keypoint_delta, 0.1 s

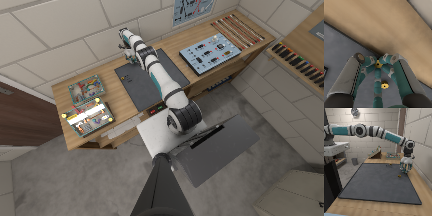R -271 796 790, 0 100 0, 97 0 23, 19, tips 0 -18 145, 17 -6 145, 10 14 144, -10 14 144, -16 -5 145. Base. Camera 825, 0 93 36, 100 0 0

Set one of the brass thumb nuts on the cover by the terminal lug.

R501501497505499501497499499t500501500i497501499m499498499r502498499l502501499 B500500500
